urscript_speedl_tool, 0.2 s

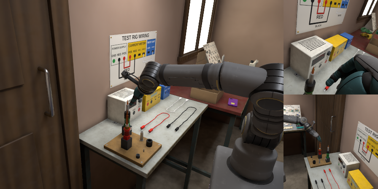R -15 334 732, -45 87 19, 36 -2 93, 13, tips 13 21 105, 13 58 106, 6 37 62. Base. Camera 559, 2 38 92, 100 -5 0

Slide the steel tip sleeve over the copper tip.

speedl(in_tool([-0.119, 0.134, 0.062, -0.05, 0.02, 0.14]), a=5)
rq_move(213)
set_thumb([0.000, 0.000, 0.000])
set_index([0.000, 0.000, 0.000])
set_middle([0.000, 0.000, 0.000])
set_base([0.000, 0.000, 0.00])
